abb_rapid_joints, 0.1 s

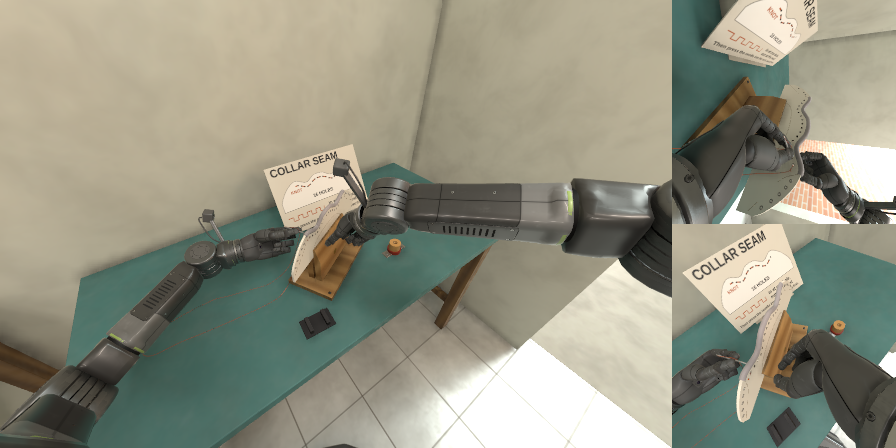R joints 107 11 -105 93 72 -49 123, 511 140 186, -12 65 -75, 93 -19 -31, 0, tips 15 35 124, 16 58 125, 6 43 74, -10 40 66, -21 39 60. L joints 18 46 -11 90 130 -46 47, 527 240 177, 10 -93 35, -86 10 50, 0, tips 15 -39 124, 16 -53 126, 6 -44 70, -10 -41 62, -21 -40 56. Torso joints 241. Base. Head 14 35. Camera 122 24 578, 74 20 -65, 25 -97 -2
T_ROB_R: MoveAbsJ [107.5,10.8,-105.4,92.6,72.1,-48.9,122.6], vmax, fine, tool0;
T_ROB_R: g_MoveTo 0.4;
T_ROB_R: Set_thumb [14.9,35.3,124.2];
T_ROB_R: Set_index [16.2,58.2,125.1];
T_ROB_R: Set_middle [6.1,43.3,74.0];
T_ROB_R: Set_ring [-9.6,40.2,66.1];
T_ROB_R: Set_little [-21.4,38.7,59.5];
T_ROB_L: MoveAbsJ [18.5,45.7,-11.5,90.5,129.7,-45.7,46.5], vmax, fine, tool0;
T_ROB_L: g_MoveTo 0.0;
T_ROB_L: Set_thumb [15.5,-39.3,124.2];
T_ROB_L: Set_index [16.4,-52.8,125.9];
T_ROB_L: Set_middle [6.3,-43.6,70.2];
T_ROB_L: Set_ring [-9.7,-40.7,62.3];
T_ROB_L: Set_little [-21.3,-39.6,56.4];
Set_torso [240.9];
Set_base [0.0,0.0,0.0];
Set_head [14.3,35.4];

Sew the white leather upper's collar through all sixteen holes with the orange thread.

T_ROB_R: g_MoveTo 0.7;
T_ROB_R: Set_thumb [15.4,35.0,124.3];
T_ROB_R: Set_index [16.1,58.6,125.2];
T_ROB_R: Set_middle [6.0,43.2,74.0];
T_ROB_R: Set_ring [-9.6,40.2,66.2];
T_ROB_R: Set_little [-21.2,38.6,59.5];
T_ROB_L: MoveAbsJ [18.3,45.5,-11.9,91.3,129.3,-44.9,46.9], vmax, fine, tool0;
T_ROB_L: g_MoveTo 0.5;
T_ROB_L: Set_thumb [15.4,-42.6,123.4];
T_ROB_L: Set_index [17.3,-49.1,124.8];
T_ROB_L: Set_middle [6.3,-43.6,70.5];
T_ROB_L: Set_ring [-9.8,-40.8,62.2];
T_ROB_L: Set_little [-21.1,-39.5,56.3];
Set_base [-0.1,-0.1,0.0];
